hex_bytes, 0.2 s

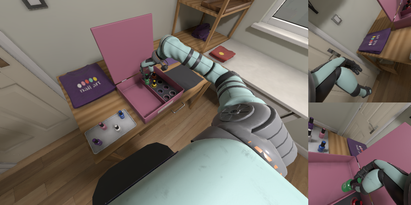R -19 409 439, 0 100 -1, -97 0 23, 10, tips 12 26 104, 18 49 106, 4 48 105. L -512 347 68, 0 100 0, 28 0 -96, 46, tips 13 -9 105, 17 -69 106, 4 -68 106. Base. Head -32 52. Camera 590, 5 84 54, 100 -6 0

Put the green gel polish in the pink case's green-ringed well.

63D6EB8067EE7F482EFFF8008008008008008008008008008008008008008008006E6800800800800800800800800800800800800800800
